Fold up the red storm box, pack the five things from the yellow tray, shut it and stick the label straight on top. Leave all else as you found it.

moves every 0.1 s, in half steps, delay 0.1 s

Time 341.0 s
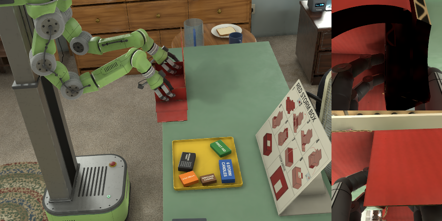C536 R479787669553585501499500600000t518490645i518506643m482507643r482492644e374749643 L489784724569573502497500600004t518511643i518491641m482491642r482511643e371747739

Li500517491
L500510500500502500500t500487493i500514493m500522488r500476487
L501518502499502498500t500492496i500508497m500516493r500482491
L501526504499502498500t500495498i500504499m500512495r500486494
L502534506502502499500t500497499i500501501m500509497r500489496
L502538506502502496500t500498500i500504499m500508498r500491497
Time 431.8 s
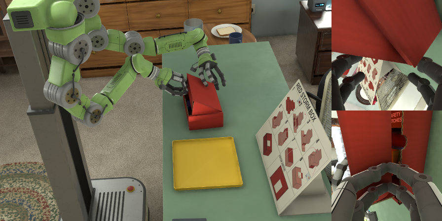C536 R497769654581559505441581496000t518496646i518506647m482506646r482496646e400748591 L531770662525550417559560554074t519545647i518455646m482455646r482545647e440732698

Rt500520488i500467478m500468480r500529481 Li500501500
Rt500521487i500466477m500467478r500530480
Ri500465476r500530479
R503496500t500522486i500464475m500465476r500531478
Rt500523485i500463474m500464475r500532477
R504498499t500524485i500462473m500463474r500533476
R504500499t500524484i500461472m500463473r500534475 L486514498507506492500
R504500499500500500500t500525483i500460470m500462472r500535474 L482516499510508487500
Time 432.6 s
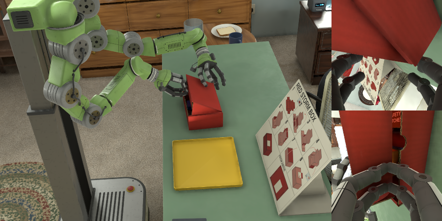C536 R497770654583556506444583496000t518497646i518506647m482506646r482497645e399749590 L531770662526550418562557554074t519545647i518455646m482455646r482545647e439733698

R504500499t500526483i500459469m500460471r500535473 L478518497513508485500
Rt500526482i500459468m500459469r500536472 L475520497513508485500i500501501
Rt500527481i500458467m500458468r500536471 L476524498513510487500
Rt500528481i500457466m500458467r500537470
Rt500528480i500456465m500457466r500538469
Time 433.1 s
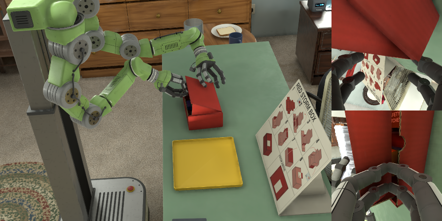C536 R497771654583556506444583495000t518497645i518506647m482506647r482498645e399749590 L530769662530552420568547556072t519545647i518457647m482455646r482545647e436734696

Rt500529480i500456464m500456465r500538468 Li500498500
Rt500524483i500461470m500461471r500533474 L482530499507506500500
Rt500518488i500468479m500469480r500525482 L483528501504504505500i500498500
R506496501t500511493i500477487m500478487r500516489 L486526501497500512500i500498500
R503494500t500504496i500488493m500488493r500507495 L490522503495498516500i500497501
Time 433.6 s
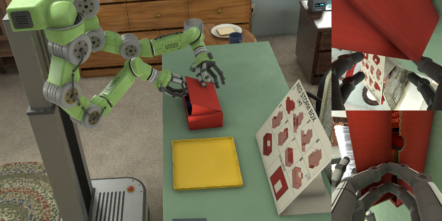C536 R497771654583556506444583495000t518496645i518506647m482507647r482498645e399749590 L530769662529552419566550556072t519545647i518457646m482455646r482545647e436734697

R496494501t500499499i500496498m500496498r500498499 L492516503495498516500
R484490499i500497498m500497498 L494510502496500511500
R473486498t500504498i500493496m500491496r500503498 Li500498500
R460478480t500516492i500475485m500474485r500522487
R448470462t500526483i500461470m500461471r500536473
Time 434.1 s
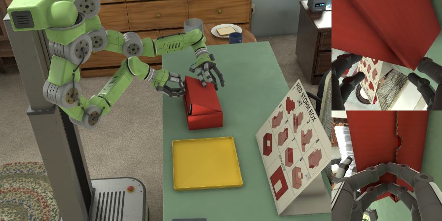C536 R493769653583556506444583496000t518494644i518506646m482507646r482494645e398749588 L530771663526550417559560554075t519545647i518454647m482455646r482545647e438733698

R440468448t500495502i500502501m500503501r500495502 L491504494507506490500
R441468447t500499502i500500501m500500501r500499502 L488504494513510480500i500502500
R458478462 L485510494517510477500
Rr500502501 L488512494517510477500i500505500
Rt500506497i500488494m500489495r500510495 L488512494517508477500i500507500
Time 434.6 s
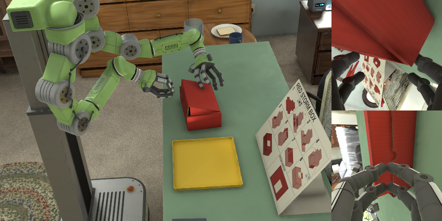C536 R481762643583556506444583496000t518493646i518507647m482507647r482493647e390746576 L528772662527554420568548555079t519545647i518450646m482455646r482545647e436735697

Rt501519489i500470482m500471483r500528483 L489512496515508476500i500507500
Rt501517490i500472483m500474484r500525484 L490508497511506481500i500507500
R497498500t500509495i500483491m500485492r500514492 L493506500507502492500i500507500
Rt500501499i500494498m500495498r500504498 L513488510501490512500
Rt500500499i500496499m500498499r500502499 L533472523499476528500i500507500
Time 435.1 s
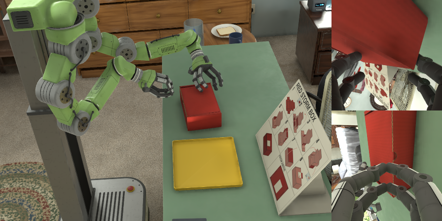C536 R481762643583556506444583496000t519495645i518505646m482505646r482495645e390746575 L526773661531556423576534556076t519545647i518453646m482455646r482545647e431737695

Rt500500499i500497498r500502499 L533454533498466540500i500502500
L511448537497464542500i500498500
Rm500497498 L484446542498464544500
L468444544497466542500i500497500
L473460531497476530500
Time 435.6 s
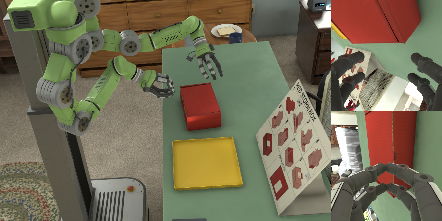C536 R481762643582556506444583496000t518492645i518505646m482506646r482493646e390746575 L530762671530566432539557572072t519545647i518457646m482455646r482545647e436730697

L487482513
hold
hold
hold
hold
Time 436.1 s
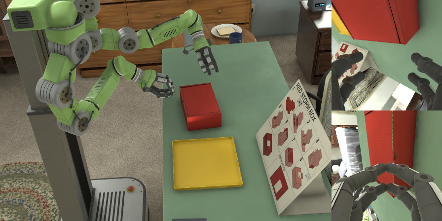C536 R481762643582556506444583496000t518492645i518505646m482506646r482493646e390746576 L527759674529568433528561574074t519545647i518455646m482455646r482545647e435727698

R496498501
hold
hold
Ri500496499
hold
R497500500
